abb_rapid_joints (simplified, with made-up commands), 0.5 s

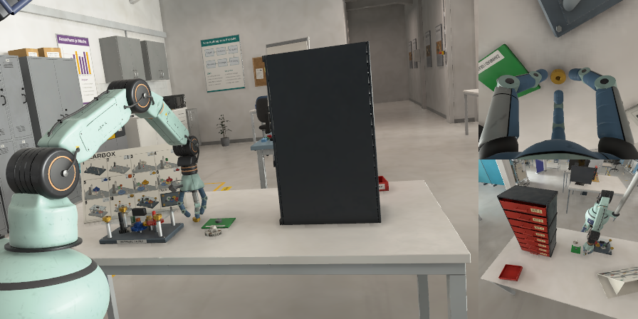R joints -15 50 71 -4 49 -40, 572 159 34, 0 -1 -100, 54 84 -1, 39, tips 0 -28 146, 24 14 147, -24 14 147. Torso joints 205. Base. Camera -524 -1008 472, 75 64 -16, 63 -77 -12
MoveAbsJ [-14.9,50.3,70.5,-4.1,49.5,-39.9], v10, fine, tool0;
g_MoveTo 39.4;
Set_thumb [0.0,-27.7,146.3];
Set_index [24.3,13.8,146.6];
Set_middle [-23.5,14.4,146.6];
Set_torso [205.3];
Set_base [0.0,0.0,0.0];

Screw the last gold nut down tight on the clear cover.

MoveAbsJ [-14.8,51.7,70.5,-4.2,48.0,-39.8], v40, fine, tool0;
g_MoveTo 39.2;
Set_thumb [0.0,-27.2,146.6];
Set_index [24.4,13.9,146.6];
Set_middle [-24.0,15.3,146.8];
Set_base [-0.1,-0.1,0.0];
